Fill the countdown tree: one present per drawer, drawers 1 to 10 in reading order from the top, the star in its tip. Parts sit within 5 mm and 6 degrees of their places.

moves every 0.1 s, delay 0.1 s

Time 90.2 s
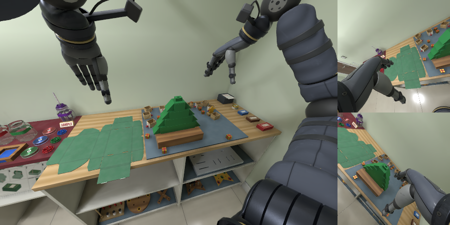C533 R548529358500600500448500585096t515488623i521606624m504606625r487607622l472604602e607539309 L454530324500600500552500415096t515512623i521394624m504394625r487393622l472396602e408505251 E468532

hold
R500497500 L500497500
R500491500e500491500 L500491500e500491500
R500483499e500483500 L500483499e499482500
R500476499e500477500 L500476499e500477500
R500473499e499475500 L500473499e502477500
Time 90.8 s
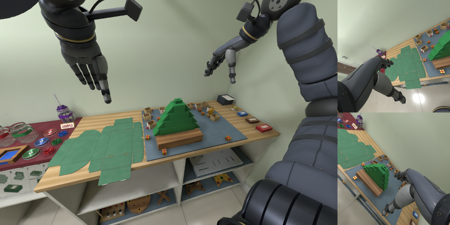C533 R548528358500600500448500585096t515488623i521606624m504606625r487607622l472604602e606539309 L454529324500600500552500415096t515512623i521394624m504394625r487393622l472396602e408506251 E468532

R500475500e499476500 L500476500e501478500
R500478500e500478500 L500478500e500479500
R500480500e500480500 L499480500e499479500
R499484500e501483500 L499484500e498480500
R499492500e502490499 L500492500e498488500
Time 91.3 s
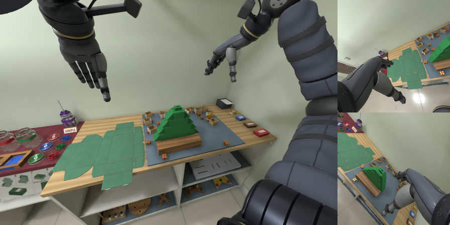C533 R548528358500600500448500585096t515488623i521606624m504606625r487607622l472604602e606538309 L453529324500600500552500415096t515512623i521394624m504394625r487393622l472396602e408504251 E468532

hold
R501500500
hold
hold
L492502493
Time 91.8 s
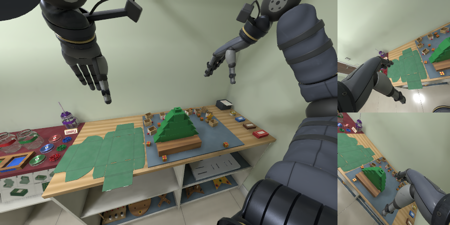C533 R548529358500600500448500585096t515488623i521606624m504606625r487607622l472604602e607538308 L454530324500600500552500415096t515512623i521394624m504394625r487393622l472396602e408505251 E468532

L483505486
L470512477
R498499499 L461519471
L456527468e457518466
L456532468e458521463
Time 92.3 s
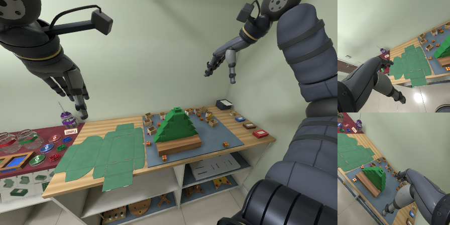C533 R548529358500600500448500585096t515488623i521606624m504606625r487607622l472604602e607538308 L440536314500600501552501415096t515512623i521394624m504394625r487393622l472396602e395509243 E468532

L459537469e462526464
L462541471e466530464
L464544474e470532463
L465546475e475532463
L468547476e479532463
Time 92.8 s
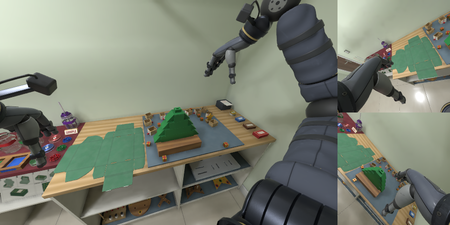C533 R548529358500600500448500585096t515488623i521606624m504606625r487607622l472604602e607538308 L416561297500600501552501415096t515512623i521394624m504394625r487393622l472396602e372527219 E468532

L472544479
L480534485
L487522490
L494510496
L498503499
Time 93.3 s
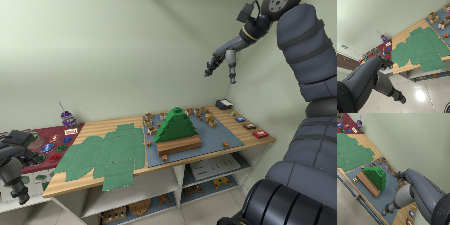C533 R548528358500600500448500585096t515488623i521606624m504606625r487607622l472604602e607538309 L406577290500600500552500415096t515512623i521394624m504394625r487393622l472396602e367538207 E468532

hold
hold
hold
B500500503
B500500509
B500500515
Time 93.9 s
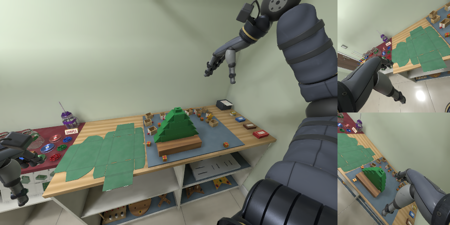C533 R548529358500600500448500585096t515488623i521606624m504606625r487607622l472604602e607538308 L406577290500600500552500415096t515512623i521394624m504394625r487393622l472396602e367538207 E468532

L500500500 B500500522
B500500528
R498500500 L499500499 B500500534
B500500538
B500500544
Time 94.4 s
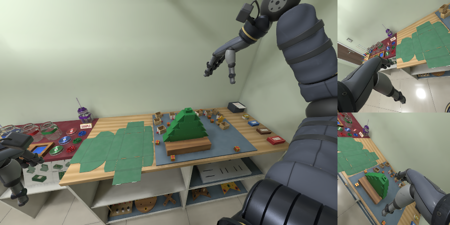C533 R548529358500600500448500585096t515488623i521606624m504606625r487607622l472604602e608538307 L406577290500600500552500415096t515512623i521394624m504394625r487393622l472396602e367538209 E468532

B500500549
B500500554
L499500499 B500500559
B500500564
R499499499 B500500567
